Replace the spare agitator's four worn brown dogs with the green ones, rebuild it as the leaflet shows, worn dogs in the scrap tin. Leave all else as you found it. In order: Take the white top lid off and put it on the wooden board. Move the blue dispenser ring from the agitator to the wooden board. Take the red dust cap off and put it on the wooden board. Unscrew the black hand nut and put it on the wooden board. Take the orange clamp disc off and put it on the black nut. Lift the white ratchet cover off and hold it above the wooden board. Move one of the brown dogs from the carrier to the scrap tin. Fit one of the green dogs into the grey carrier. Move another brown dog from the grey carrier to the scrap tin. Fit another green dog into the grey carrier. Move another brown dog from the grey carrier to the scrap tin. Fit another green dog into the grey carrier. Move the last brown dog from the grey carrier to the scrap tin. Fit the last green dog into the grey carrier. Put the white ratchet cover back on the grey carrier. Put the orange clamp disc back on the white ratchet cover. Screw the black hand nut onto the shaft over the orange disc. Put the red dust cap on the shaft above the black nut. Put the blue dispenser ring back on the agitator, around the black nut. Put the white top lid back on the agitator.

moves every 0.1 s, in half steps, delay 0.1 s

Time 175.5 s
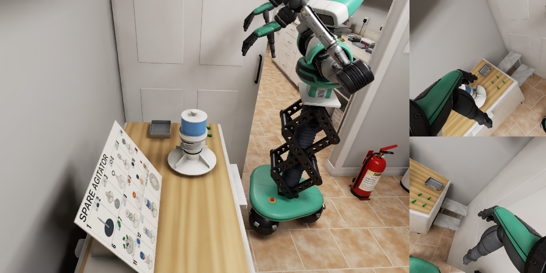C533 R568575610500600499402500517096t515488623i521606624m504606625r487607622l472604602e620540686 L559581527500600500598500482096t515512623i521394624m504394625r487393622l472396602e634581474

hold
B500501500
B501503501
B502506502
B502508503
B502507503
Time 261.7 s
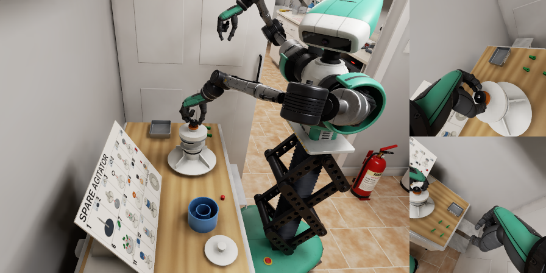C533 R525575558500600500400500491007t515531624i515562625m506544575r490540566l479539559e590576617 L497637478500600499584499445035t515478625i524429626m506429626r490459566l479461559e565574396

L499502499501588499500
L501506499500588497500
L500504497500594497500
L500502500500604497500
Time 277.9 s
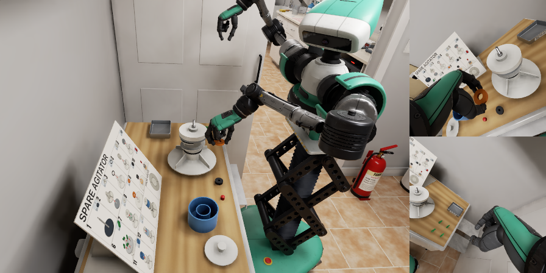C533 R525575558500600500400500491007t515531624i515562625m506544575r490540566l479539559e590576617 L523647450499600500600501509032t515480624i524433625m506434625r490457556l478459551e585584376

L514620485
L511610488
L507596493e486534506
L504578496
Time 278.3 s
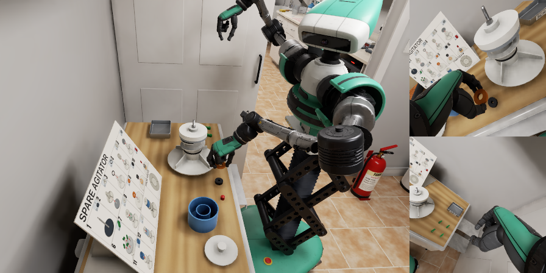C533 R525575558500600500400500491007t515531624i515562625m506544575r490540566l479539559e590576617 L525670447500600500600500509032t515480624i524433625m506434625r490457556l478459551e583592376

L501560499
L500546500
L500532500
L499520499
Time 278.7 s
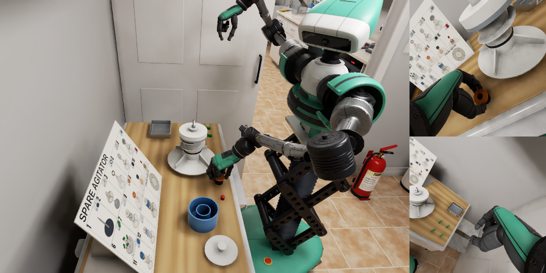C533 R525575558500600500400500491007t515531624i515562625m506544575r490540566l479539559e590576617 L526681447500600500600500510032t515480624i524433625m506434625r490457556l478459551e581597378

L500510500
hold
L500502500499500499500
hold
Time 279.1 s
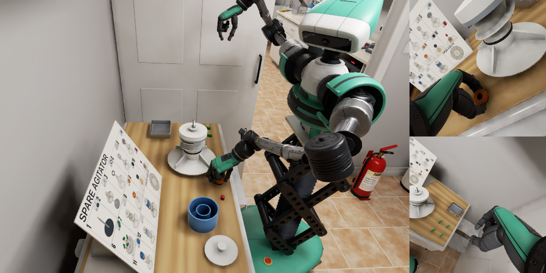C533 R525575558500600500400500491007t515531624i515562625m506544575r490540566l479539559e590576617 L526683447499600500600501509031t514480624i524433625m506434625r490457556l478459551e581597378

hold
L501500499t501490499i500505499m500504499
L501498499t500497500i500502500m500501500
L500498500t500501500i500499500m500499500
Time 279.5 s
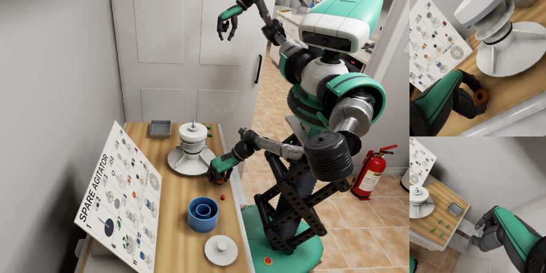C533 R525575558500600500400500491007t515531624i515562625m506544575r490540566l479539559e590576617 L526683447500600500600500509032t515481625i524433625m506434625r490457556l478459551e581597378

L500498500t500501500i499499500m500499500
L500496500t500502500i500498500m500498500
L500490500t500502500i500497500m500498500
L500466500t500505500i500492500m500493500r500501501l500501501
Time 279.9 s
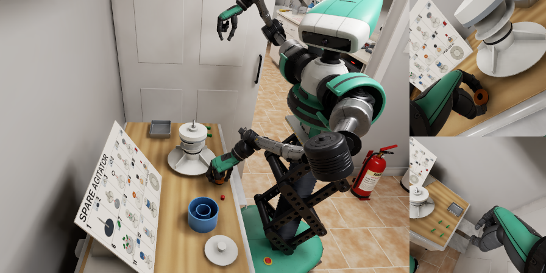C533 R525575558500600500400500491007t515531624i515562625m506544575r490540566l479539559e590576617 L526682447500600500600500509037t514483625i524431626m506432625r490457556l478459551e581597378

L499436501t500507500i500489500m500488500r500501502l501502503e512472493
L496408504501500501500t501504500r500502506l500502505e517454488
L493392510t501500500r500501504
L492386512r500502506
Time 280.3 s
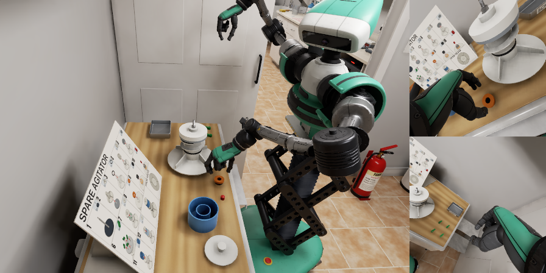C533 R525575558500600500400500491007t515531624i515562625m506544575r490540566l479539559e590576617 L525666448499600500600501509053t515488625i524421626m506420625r490459561l478461555e584590376

L489378515r500501505l501500502
L486380515e503452506
L482384522l501500502e491446516
L470392535r500500501l500500502
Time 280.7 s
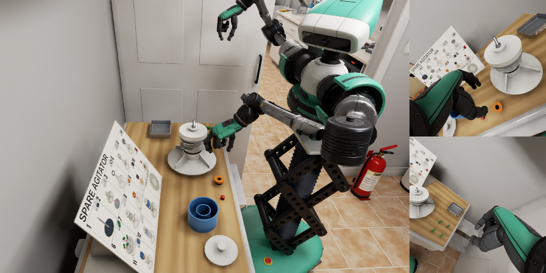C533 R525575558500600500400500491007t515531624i515562625m506544575r490540566l479539559e590576617 L522642451499600500600501509052t515487625i524420626m506420625r490460565l479461557e585580376

L456406550
L437432567
L426458579l500500501
L421482585e424478585
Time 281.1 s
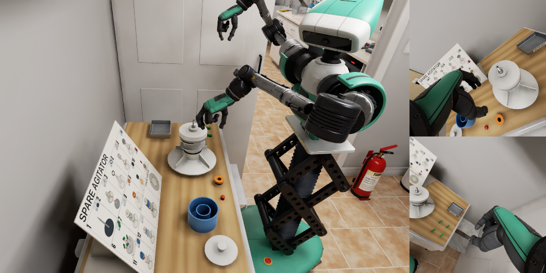C533 R525575558500600500400500491007t515531624i515562625m506544575r490540566l479539559e590576617 L511628463500600499600500509052t515487625i524420626m506420625r490460566l478461559e573573388

L422496583e432488584
L439518566501500501500e448502567
L459538544e463514548
L479548519
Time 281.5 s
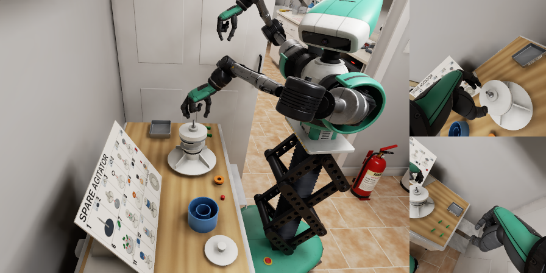C533 R525575559500600500400500491007t515531624i515562625m506544575r490540566l479539559e590576617 L498630477501600499600499509052t515487625i524420626m506420625r490460566l478461560e561572402

L493550504
L500534497
hold
L500502500
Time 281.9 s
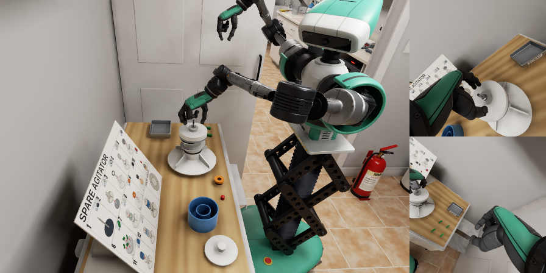C533 R525575558500600500400500491007t515531624i515562625m506544575r490540566l479539559e590576617 L498637477500600500600500509052t515487625i524420626m506420625r490460566l478461560e560575403

hold
hold
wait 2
L499498499
hold
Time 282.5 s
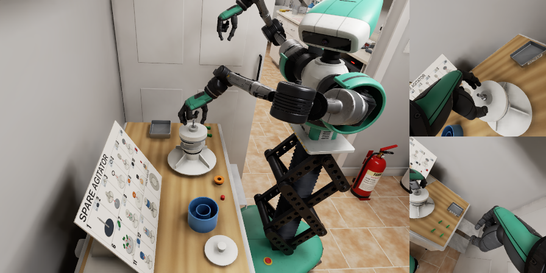C533 R525575558500600500400500491007t515531624i515562625m506544575r490540566l479539559e590576617 L497637477500600500600500509052t515487625i524420626m506420625r490460566l478461560e560575403

hold
hold
L500514500t500495500i500505500m500505500
L500528500
L501536501t500495500i500505500m500505500
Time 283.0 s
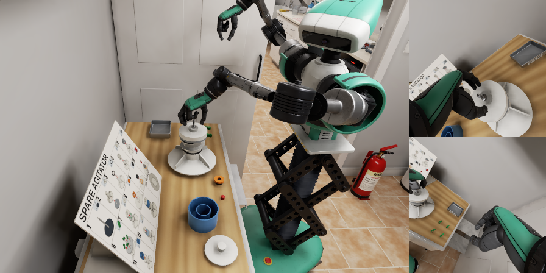C533 R525575558500600500400500491007t515531624i515562625m506544575r490540566l479539559e590576617 L497640477500600500600500509045t515484625i524424626m506423625r490460566l478461560e560576403

L501528501t500495500i500506500m500505500
L501518499t500496500i500506500m500505500
Lt500495500i500506500m500505500
L500500500t500495500i500506500m500505500
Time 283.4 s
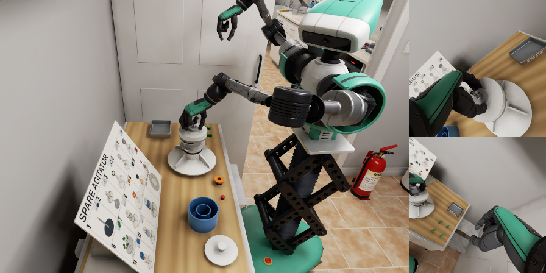C533 R525575558500600500400500491007t515531624i515562625m506544575r490540566l479539559e590576617 L497644477500600500600500509035t515480625i524430626m506429625r490460566l478461560e559578403

Lt500500499i500501500m500505500
L500500500m500505500
Lt500493499i499504499m500501499
Lt501485497i499507498m500503498r500500498l501500498
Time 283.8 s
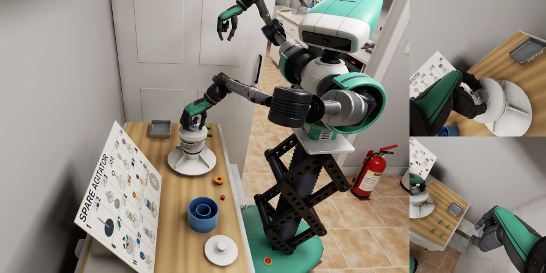C533 R525575558500600500400500491007t515531624i515562625m506544575r490540566l479539559e590576617 L497644477500600500600500509033t515480624i524431626m506433626r490460566l478461560e559578403

Lt501483497i499507498m500503498r500500497
L500494500t501485497i499508498m500505498l501499497
L500488500r500500497l501500497
L500482500t501487497r500500497
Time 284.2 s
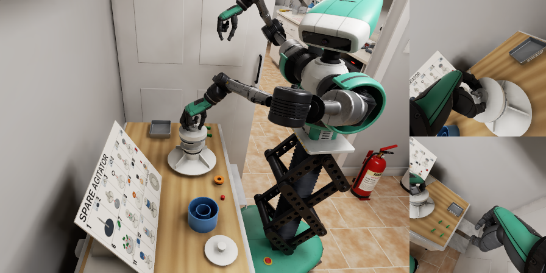C533 R525575558500600500400500491007t515531624i515562625m506544575r490540566l479539559e590576617 L497643477500600500600500509031t515478624i524431625m506432625r490460563l479460556e559578403

L500478500l500500498
L500472500r500500497l500500498
L500468500e504482501
L500462500r500499497l500499498e506480500
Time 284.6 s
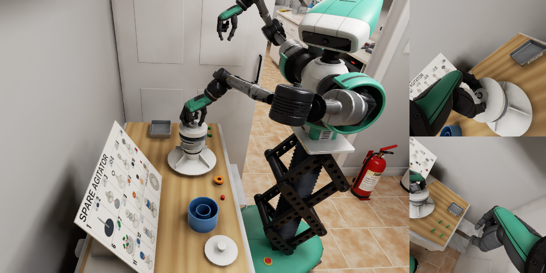C533 R525575558500600500400500491007t515531624i515562625m506544575r490540566l479539559e590576617 L497638477500600500600500509031t515478624i524431625m506432625r490460560l479460554e560576403

L501456501t501485497i499509498m500506498l500499498e507478498
L501450501t501483496i499510498r500499498e507480498
L501450499t502481496i498511498m499507498r500499498l500499498e507478501
L501452499
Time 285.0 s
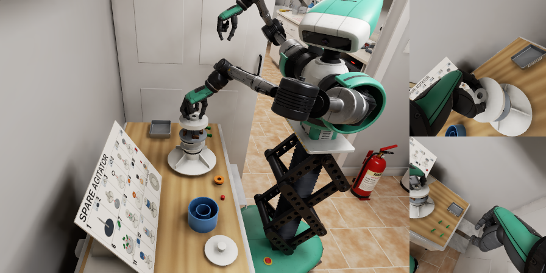C533 R525575558500600500400500491007t515531624i515562625m506544575r490540566l479539559e590576617 L498629477500600500600500509030t515477624i524431626m506432625r490459557l479459552e561572403

L500458500t502482496i498511497r499499499
L500474500r499498499l500499500
hold
hold
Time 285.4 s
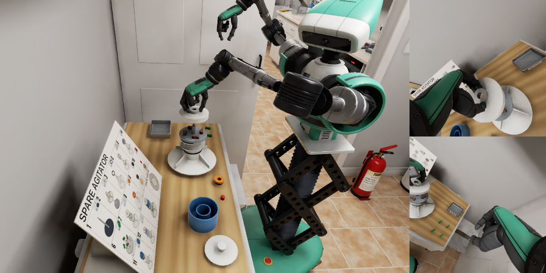C533 R525575558500600500400500491007t515531624i515562625m506544575r490540566l479539559e590576617 L497624477500600500600500509030t515477624i524431626m506432625r490457556l478458551e562570403

hold
L499500472
L497500439
L494500407
L495500391e551512430
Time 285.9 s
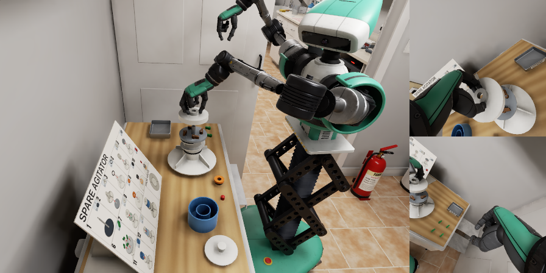C533 R525575559500600499400500491007t515531624i515562625m506544575r490540566l479539559e590576617 L497624470500600500600500509030t515477624i524431626m506432625r490457556l478458551e566571396

L496500381e560516427
L495506383e560516436
L493528390
L494552404
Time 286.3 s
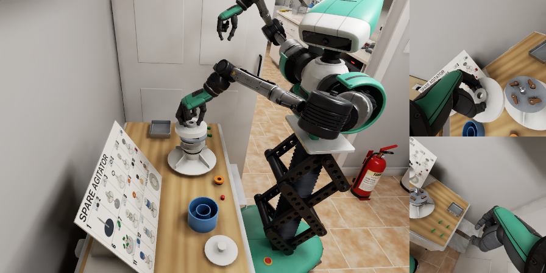C533 R525575558500600500400500491007t515531624i515562625m506544575r490540566l479539559e590576617 L496625447500600500600500509030t515477624i524431626m506432625r490457556l478458551e578575382

L496580428
L497602451
L498612470e503536491
L498614479e496534499
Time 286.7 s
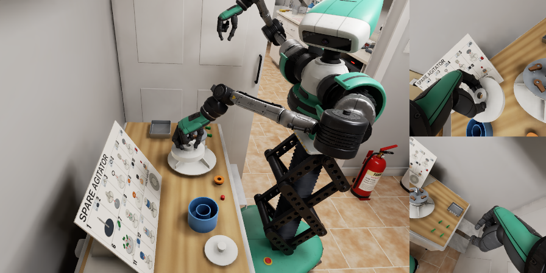C533 R525575558500600500400500491007t515531624i515562625m506544575r490540566l479539559e590576617 L495642434500600500600500509030t515477624i524431626m506432625r490457556l478458551e582583378

L499612483497500500500e494532500
L501608482e493536502
L500588486t500483496e490530505
L501566490
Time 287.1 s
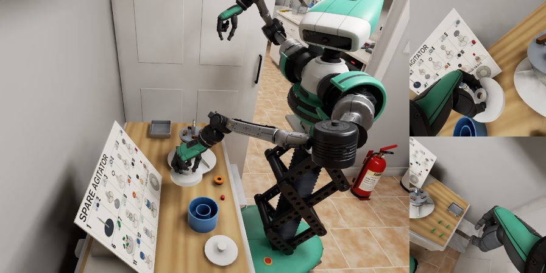C533 R525575558500600500400500491007t515531624i515562625m506544575r490540566l479539559e590576617 L495666430501600499600500509030t515477624i524431626m506432625r490457556l478458551e580590378

L498530496
hold
hold
hold
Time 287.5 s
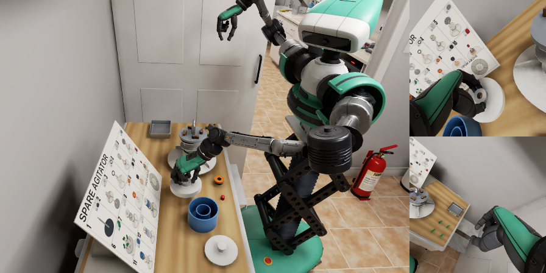C533 R525575558500600500400500491007t515531624i515562625m506544575r490540566l479539559e590576617 L494670429500600499600500509030t514477624i524431626m506432625r490457556l478458551e580592378

hold
hold
R500500497499500499500
R498500490496500499500
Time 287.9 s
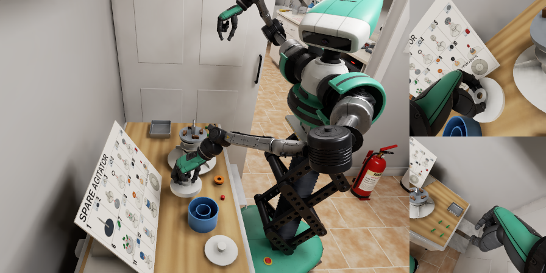C533 R525575558500600499400500491007t515531624i515562625m506544575r490540566l479539559e590576617 L494670429500600499600500509030t514477624i524431626m506432625r490457556l478458551e580592378

R496502477490502499500
R495504465486502498500
R494506454481504496500
R492508444476506494500
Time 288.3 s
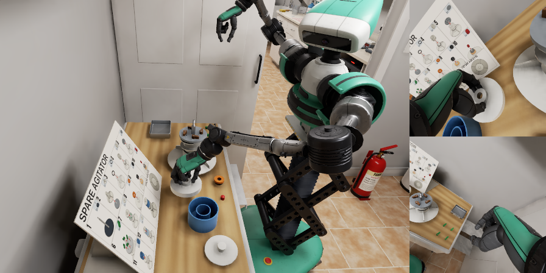C533 R524576552502600490400501493007t515531624i515562625m506544575r490540566l479539559e588575616 L494670429500600499600500509030t514477624i524431626m506432625r490457556l478458551e580592378

R493508431470508491500
R495510421466508487500
R497510410461512483500e481482488
R501512402455514477500e481480485
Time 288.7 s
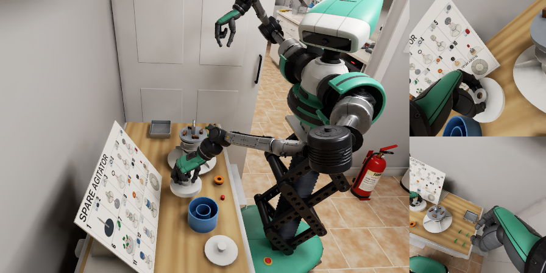C533 R523578535509594468400509498007t515531624i515562625m506544575r490540566l479539559e584572614 L494670429500600499600500509030t514477624i524431626m506432625r490457556l478458551e580592378

R505510395451518473500e478484485
R506510391448520465500e471486481 Lt502482496m501507498
R509510385446524458500e468484478
R513508384446528449500e467480474
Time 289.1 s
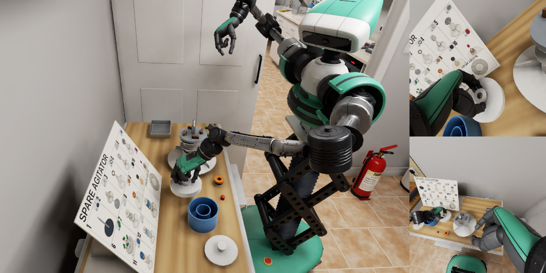C533 R524579512522574436405531504007t515531624i515562625m506544575r490540566l479539559e578568610 L494670429500600499600500509030t515477624i524432626m506432625r490457556l478458551e580592378

R516508383444532442500e465484473
R517506385444534434500e462488470
R515508388445538424500e462488467
R512508393448542415500e461488463
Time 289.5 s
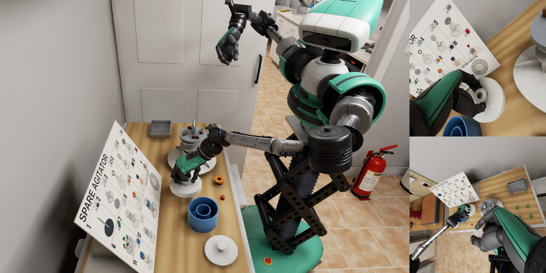C533 R528579488528533410430571504007t515531624i515563625m506544575r490540566l479539559e571565603 L494670429500600499600500509030t515477624i524432626m507432625r490457556l478458551e580592378

R509512399452544408500e459490462
R505514406456546401500e459492459
R500518412457550394500e460494457
R492520421459552388500e462498459
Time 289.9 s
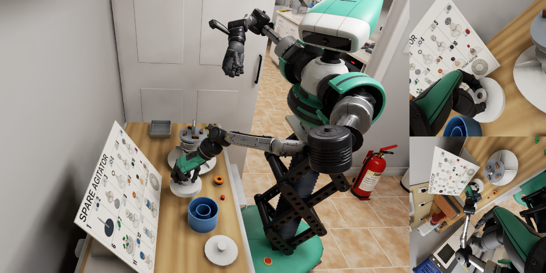C533 R528580468503490401489599490007t515531624i515563625m506544575r490540566l479539559e563563595 L494670429500600499600500509030t515477624i524432626m507432625r490457556l478458551e580592378

R483514430458554381500e465498459
R473502441456558374500 Lt503482496i498512497
R456494456453564366500
R440486471447568363500
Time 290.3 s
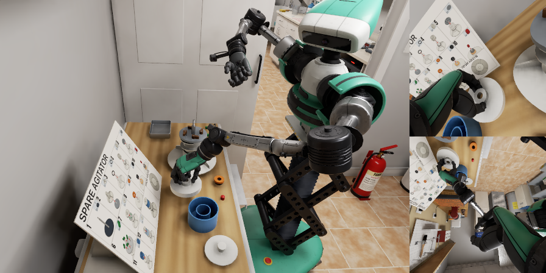C533 R520580456450482415555569453007t515531624i515563625m506544575r490540566l479539559e557561587 L494670429500600499600500509030t516477625i524432626m507432625r490457556l478458551e580592378

R429488485446572365500
R428498498446572367500
R431512509446572373500
R437528518448572380500e491492475
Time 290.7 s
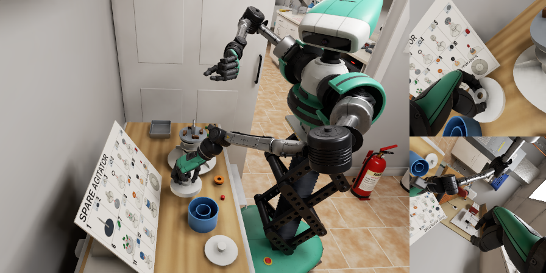C533 R505582456416522451548487413007t515531624i515563625m506544575r490540566l479539559e554559581 L494670429500600499600500509030t516477625i524432626m507432625r490457556l478458551e580592378

R446540523451572386500e493488475
R454548528454574394500e493488472
R467556532457574402500e493490475
R477560536460574411500e495490476
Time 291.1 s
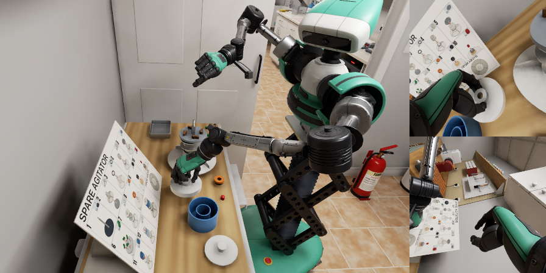C533 R496593462434570474476447418007t515531624i515563625m506544575r490540566l479539559e553558576 L494670429500600499600500509030t516477625i524432626m507432625r490457556l478458551e580592378

R487560537463574419500e495490476
R497560538469574427500e496490477
R508556538475570436500e498490476
R514550538481566444500e498490479
